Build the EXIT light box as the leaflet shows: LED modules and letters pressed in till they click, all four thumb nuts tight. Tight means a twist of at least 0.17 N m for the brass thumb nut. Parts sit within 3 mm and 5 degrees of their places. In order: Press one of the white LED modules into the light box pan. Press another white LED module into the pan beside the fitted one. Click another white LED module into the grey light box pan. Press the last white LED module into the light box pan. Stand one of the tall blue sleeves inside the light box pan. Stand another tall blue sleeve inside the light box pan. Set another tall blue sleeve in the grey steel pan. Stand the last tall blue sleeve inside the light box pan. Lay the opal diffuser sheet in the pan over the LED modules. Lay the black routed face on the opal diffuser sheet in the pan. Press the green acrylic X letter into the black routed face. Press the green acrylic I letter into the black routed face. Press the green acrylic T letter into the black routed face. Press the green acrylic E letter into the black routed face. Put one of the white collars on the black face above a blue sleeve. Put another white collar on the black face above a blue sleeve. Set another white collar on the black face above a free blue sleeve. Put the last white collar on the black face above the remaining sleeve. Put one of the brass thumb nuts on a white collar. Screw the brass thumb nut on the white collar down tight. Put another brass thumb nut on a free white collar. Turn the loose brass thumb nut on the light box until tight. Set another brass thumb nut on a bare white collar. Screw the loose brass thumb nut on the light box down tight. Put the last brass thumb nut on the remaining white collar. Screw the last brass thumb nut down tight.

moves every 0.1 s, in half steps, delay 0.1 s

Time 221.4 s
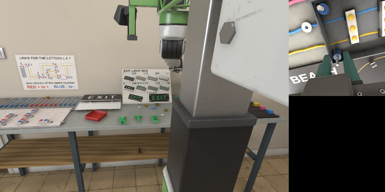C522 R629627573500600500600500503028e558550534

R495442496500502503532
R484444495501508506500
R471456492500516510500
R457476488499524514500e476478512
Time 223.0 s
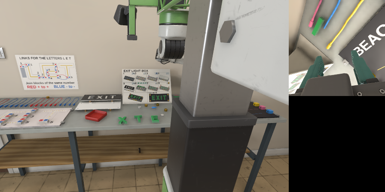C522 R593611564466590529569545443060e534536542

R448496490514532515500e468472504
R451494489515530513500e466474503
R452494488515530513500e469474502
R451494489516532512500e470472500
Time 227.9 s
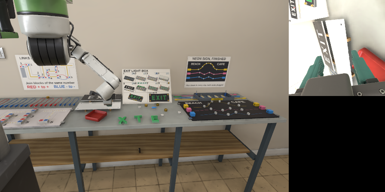C522 R442608493491558581507582443060e394517478

B487531500
B488527500
B490524500
B492521500
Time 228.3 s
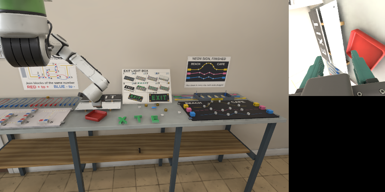C522 R429608486491558581507582443060e381517471

B493517500
B494514500
B496510500
B498506500
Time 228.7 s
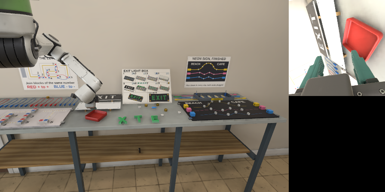C522 R421607482491558581507582443060e373517466

hold
hold
hold
R493500510
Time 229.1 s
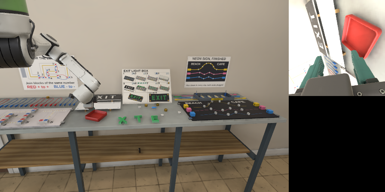C522 R420608481491558581507582443060e372517466

R486500522
R474498543
R465498559e452478485
R456500572e433486476
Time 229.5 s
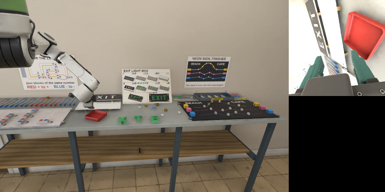C522 R418608484491558581507582443060e368515465

R452500576e440482477
R453498575e455482480
R460498565e450494476
R470498548e458504479
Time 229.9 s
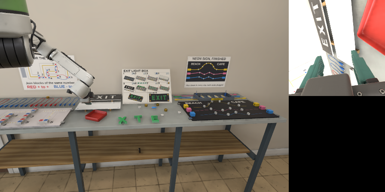C522 R407608502491558581507582443060e357511460

R480498530e478502489
R492500514e497496498
Re500500500
hold
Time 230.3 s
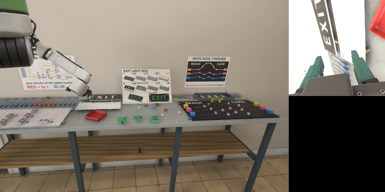C522 R402607509491558581507582443060e352511458

hold
hold
hold
R501508498500500500464
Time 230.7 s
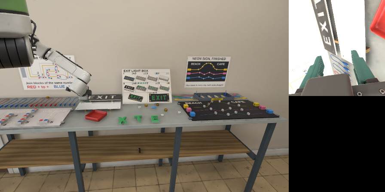C522 R402607509491558581507582443060e351511457

R500520497
R499538494
R500552493e494558495
R502560494e488572489
